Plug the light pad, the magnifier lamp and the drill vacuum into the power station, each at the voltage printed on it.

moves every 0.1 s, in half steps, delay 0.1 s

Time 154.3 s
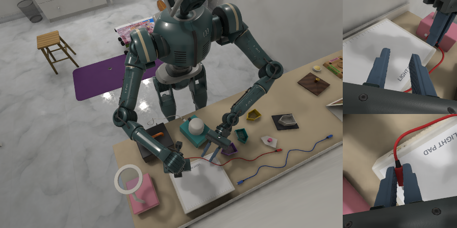C560 R499716305502599513598496517011e440667345 L530708300443542430422500563030e608656390

R483522564501466507500 L494548421517506486500
R486542549502474505500 L489550439510504490500
R490554531501484503500 L488552461506500494500
R495560513501492503500 L488550477
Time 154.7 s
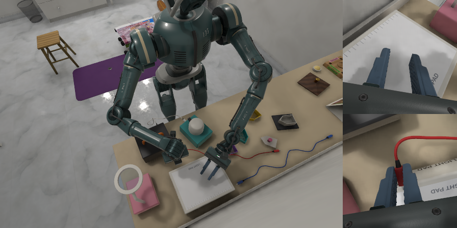C560 R496724315495599513593500536011e435670349 L528718286444552436424500566030e587650379

R499558502 L494542490
R503558499502498501500 L497534496501500498500
R500546500 L500524500
R498522499
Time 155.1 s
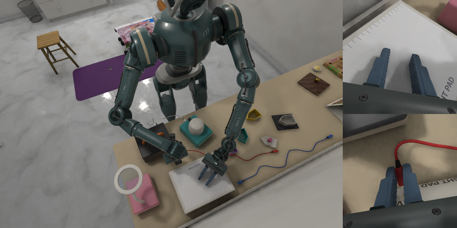C560 R496735316494599514593500537011e437673350 L527725285445553436424500565030e581655379

hold
hold
hold
R514498496
R525498496500498500500
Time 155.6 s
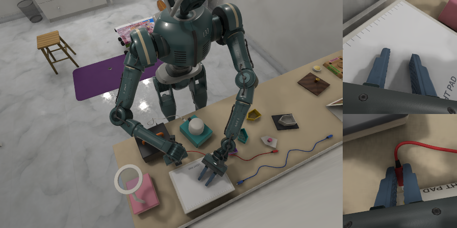C560 R496736316494599514593500537011e438674350 L527725285445553436424500565030e581656379

R521498496
hold
L501506503
R500500500
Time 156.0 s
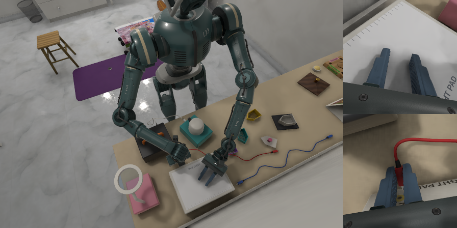C560 R499735315494599514592500538011e440674349 L527725285445553436424500565030e581656379

L502508501
R497504494 L502514501
R493506484 L501520503
R493506480 L500522504
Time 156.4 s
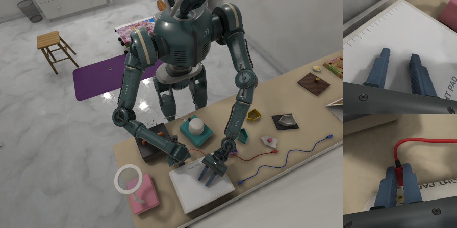C560 R499736314494599514592500538011e440673349 L527725284444552435424500565030e580657380

R497504480
R501504482498500499500
R505502482497500498500
R508502482497500498500
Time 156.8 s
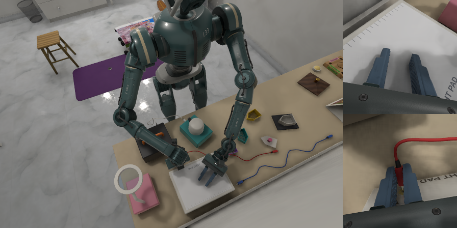C560 R498736310495599513592500538011e442673348 L527725284444551435424500565030e580657380

R509500480497500498500
R507500479495500497500
R509500475
hold
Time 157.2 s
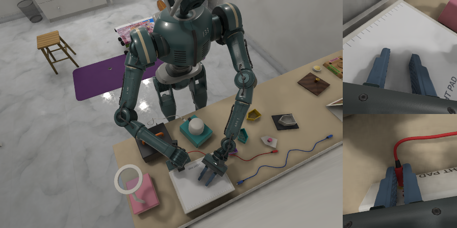C560 R499736308495599512592500538011e443673348 L527725285444551435424500565030e580657380

R507500483
R506500485495500497500
hold
L501522503
R504500493
R500500500e489508508
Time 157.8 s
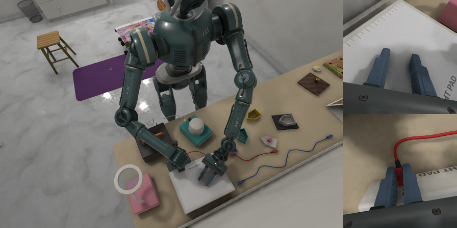C560 R499736308495599512592500539011e443673348 L527725284444551435424500565030e580657380

hold
hold
R500498500
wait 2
R500498500500500500515
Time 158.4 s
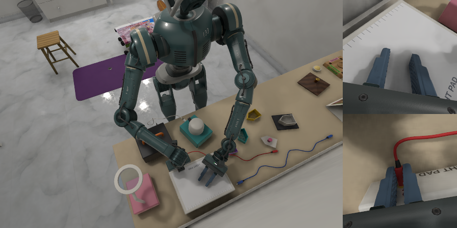C560 R499737308496599510592500538011e442674348 L527725284444551435424500565030e580657380

hold
hold
R498502499
hold
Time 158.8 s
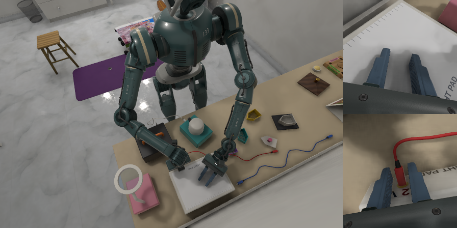C560 R499736308496599510592500538026e442674349 L527725284444551435424500565030e580657380

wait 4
R500504496
hold
R502504497
hold
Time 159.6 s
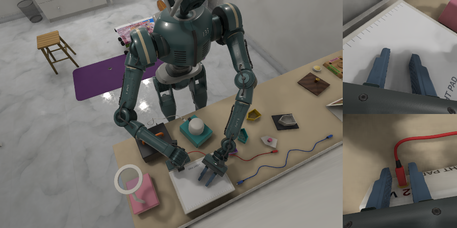C560 R499736308496599510592500538026e442674348 L527725284444551435424500565030e580657380

hold
R500458500500500500504 L503484511
R500416500502502501500 L508448518
R509408500504512500500 L520420530500496500500
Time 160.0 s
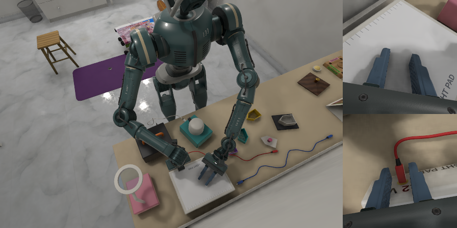C560 R499728308496599510593500538030e441671347 L527720286445553436424500565030e586651379

R520432505511524501500 L525424549499494502500
R529462502513530501500 L530432561499494502500
R531482497513532501500 L532434566499494502500
R531494499513534501500 L532438566497494501500e584470543
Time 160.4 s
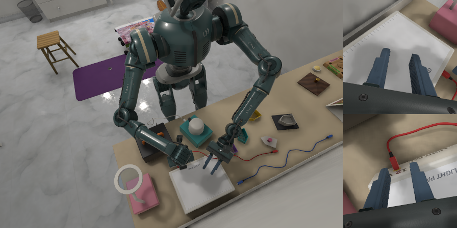C560 R504718308498598519598498519030e446668344 L534706298447552432421500561030e606640385

R533498498514534499500 L532438566497494501500e576474545
R533500498515534497500 L533440564499494502500e569474548
R533502498514534496500 L531444563499494502500e563472547
R534498496512534495500 L520462539
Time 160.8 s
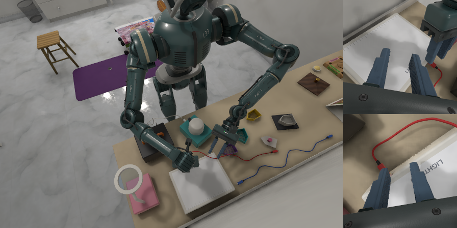C560 R512718308507595529599496490030e453668343 L541692313451550429418500557030e620634395

R533504498511530497500 L507488516
R520502497508518498500
hold
hold
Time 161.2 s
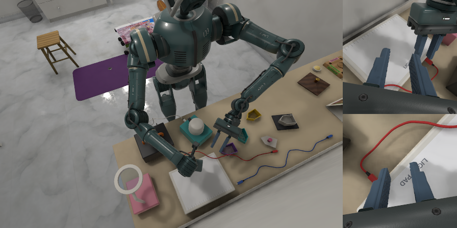C560 R516718308512594533598495479030e456669343 L541691313451550429418500557030e622633396

R500500500
hold
B500504504
B499509510
B498516517
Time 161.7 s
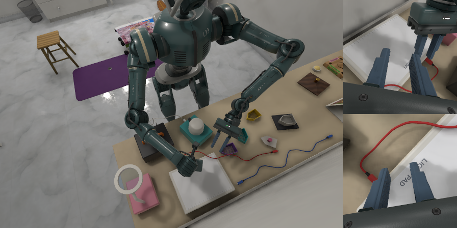C560 R519718308511594533598495480030e459669343 L544691314452550428417500556030e624633398

B498522523
B498527529
B497531534
B496534537
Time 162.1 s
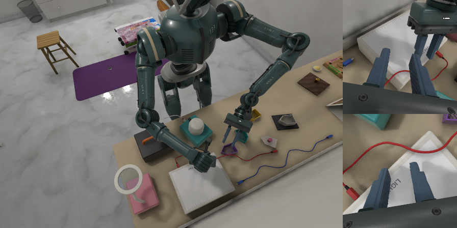C560 R539718314509594534599495488030e477669344 L564691322457550425413500549030e637633412

B496536539
B496535538
B496535538
B497532535
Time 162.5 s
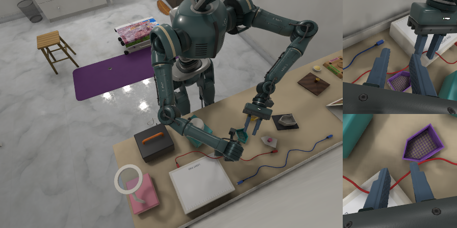C560 R567718325505594534600495500030e502669348 L591691336466550420408500539030e653633434

B497528531
B498524526
B498519520
R499500499 B499513514
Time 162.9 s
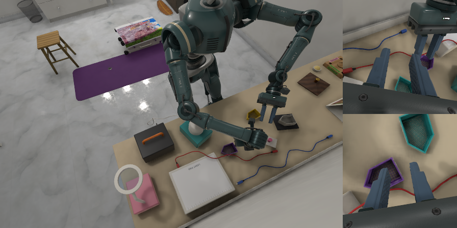C560 R586718335502594534600495508030e519669353 L609691348473550418405500532030e663633450

hold
hold
hold
hold
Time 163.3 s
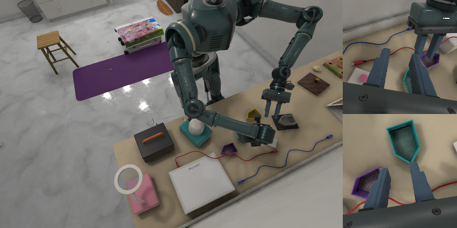C560 R588718336501594535600495509030e521669353 L611691349473550418405500531030e664633452

hold
hold
hold
R507502490506514500526
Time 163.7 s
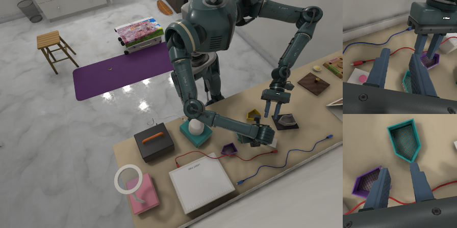C560 R588718336502594535600495509030e521669353 L611691349473550418405500531030e664633452

R513502479511530500500
R516502473513536499500
R519502474513536499500
R518504475511536497500
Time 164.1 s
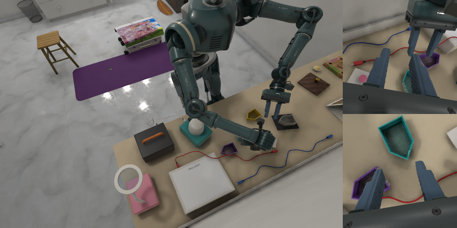C560 R591719332510591541599495485056e524668353 L611691349473550418405500531030e664633452

R519504474513536496500
R518504472513536496500
R519502471511536495500
R520502472510536493500
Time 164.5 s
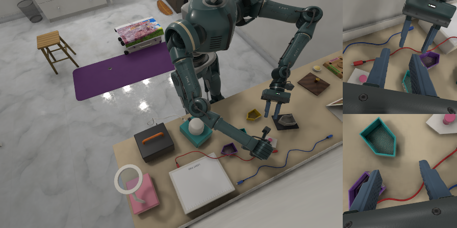C560 R595719327522587544593495463056e528666354 L611691349473550418405500531030e664633452

R519504474510536493500
R522504474510536493500
R525504477512534492500
R526504478510536490500
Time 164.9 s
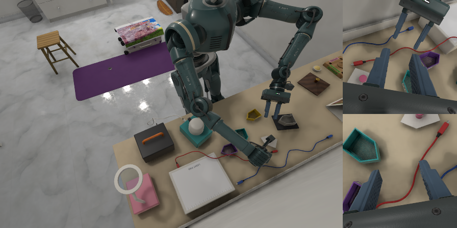C560 R600720321540581543578495437056e529666354 L611691349473550418405500531030e664633452

R527506482509536492500
R530508485507536490500
R536508488507536490500
R538512494506536489500
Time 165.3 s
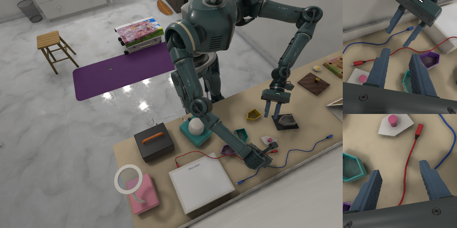C560 R606722318556576535558495419056e527670355 L611691349473550418405500531030e664633452

R545512501506536489500
R549514508506536489500
R556516513505536487500
R558518517505534487500e498544532
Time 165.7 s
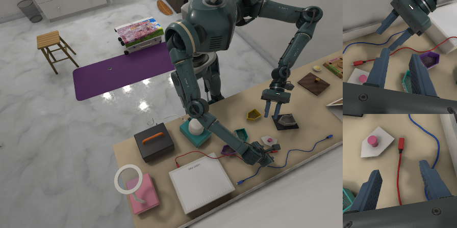C560 R617725319569569521534494406056e525677359 L611691349473550418405500531030e664633452

R558520520503534486500
R552526517502532487500
R544530514502528490500
R527522508500518494500
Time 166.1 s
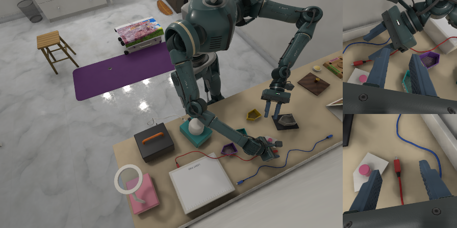C560 R626729322577563507514494401056e526685366 L611691349473550418405500531030e664633452

hold
hold
hold
hold
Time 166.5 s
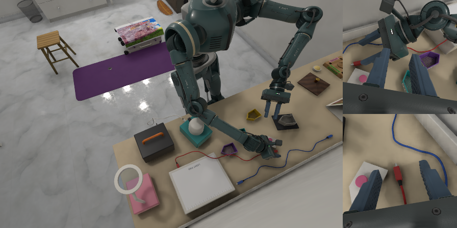C560 R629731323579562503509494401056e526686367 L611691349473550418405500531030e664633452

hold
R497500500
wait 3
R496500498 L497500497 B500500501
R489500491500502500500 L490500493500502500500 B500501503
R479500484500504500500 L482500487500504500500 B499503507
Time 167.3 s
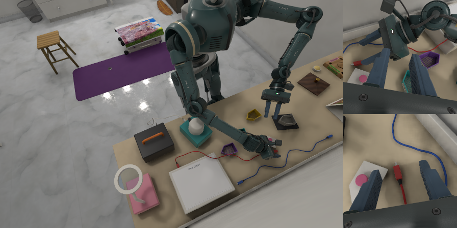C560 R628731323579562503509494401056e526686367 L611691349473550418405500531030e663633452

R471500481500504500500 L475500482500504500500 B499505511
R464498476500506500500 L468500478500506500500 B498506515
R455498468500508500500 L461500473500508500500 B498507518
R449500465500508500500 L456500469500508500500 B498508520
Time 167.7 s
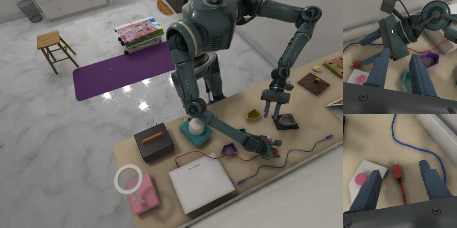C560 R628731323579562503508494401056e525687367 L610691349473550418405500531030e662633452

R446500462500508500500 L454498469500508500500 B498509521
R444500461500508500500 L453500466500508500500 B498509522
R443500462500508500500 L452500467500508500500 B498509522
R446500464500508500500 L454500468500508500500 B498509521
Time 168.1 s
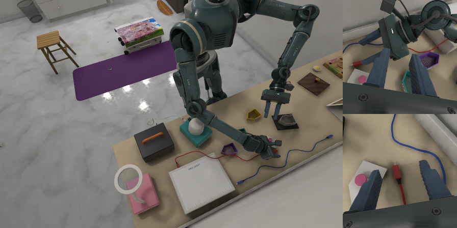C560 R628731323579562503509494401056e525687367 L611691349473550418405500531030e658631454

R450498465500508500500 L457498470500508500500 B498508520
R456500471500506500500 L461500474500508500500 B498507518
R463498473500506500500 L466500477500506500500 B498506515
R472502481 L477500482500504500500 B498505511
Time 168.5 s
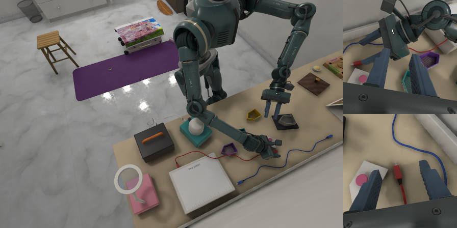C560 R628731323579562503509494401056e526687367 L611691349473550418405500531030e655630455

R482500488500504500500 L485498489 B499503507
R491500494 L492500496
hold
hold
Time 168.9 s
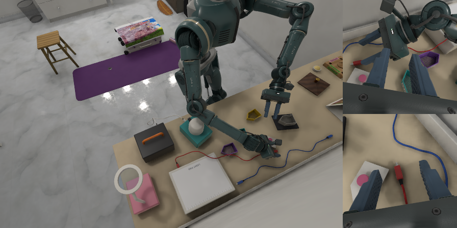C560 R628731323579562503508494401056e526687367 L611691349474550418405500531030e654630456

hold
hold
R507510503513500501475 L500500500
R512522504527498501500
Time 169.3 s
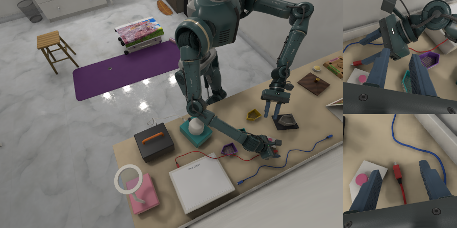C560 R628731323578562505508497400051e527687367 L611691349474550418405500531030e654630456

R516526506533498502500
R514526507533498502500
R514526507531498503500
R513528506526498502500
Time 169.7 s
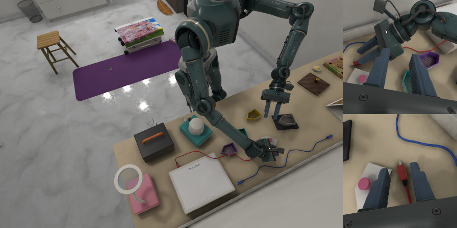C560 R631737324577560521510521403031e540682366 L611691349474550418405500531030e654630456

R512526504516500502500
R507524503
R503514501
hold
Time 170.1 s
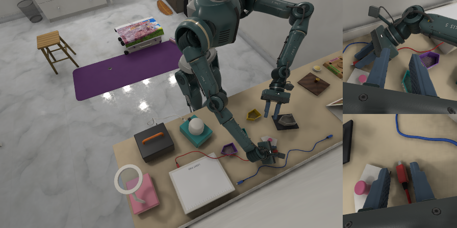C560 R633740325577559525510527404030e550677366 L611691349474550418405500531030e654630456

hold
R499506498501500502470
hold
hold
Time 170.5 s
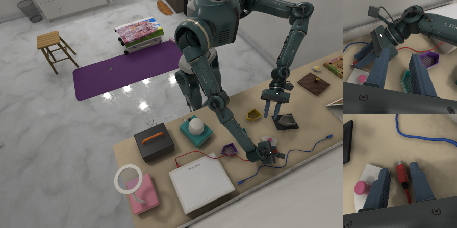C560 R633741325577559525510528404017e552676366 L611691349474550418405500531030e654630456

hold
hold
hold
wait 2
R497478499
